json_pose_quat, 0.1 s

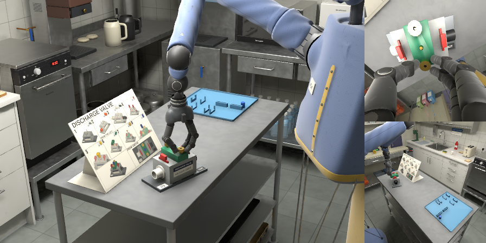R 576 -277 145, -2 1 -100, -96 -28 1, 22, tips 0 -23 177, 15 22 178, -15 22 178. Base. Camera 775 1456 1025, -11 -91 -40, -99 13 -2
{"arm": {"position": [0.576, -0.277, 0.145], "rotation": [0.001, 0.799, -0.602, -0.010], "gripper": 0.022, "thumb": [0.000, -0.023, 0.177], "index": [0.015, 0.022, 0.178], "middle": [-0.015, 0.022, 0.178]}, "base": [0.000, 0.000, 0.000]}

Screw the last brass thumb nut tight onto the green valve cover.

{"arm": {"position": [0.565, -0.287, 0.146], "rotation": [-0.002, 0.799, -0.602, -0.001], "gripper": 0.023, "thumb": [0.000, -0.023, 0.176], "index": [0.015, 0.021, 0.178], "middle": [-0.015, 0.021, 0.178]}}
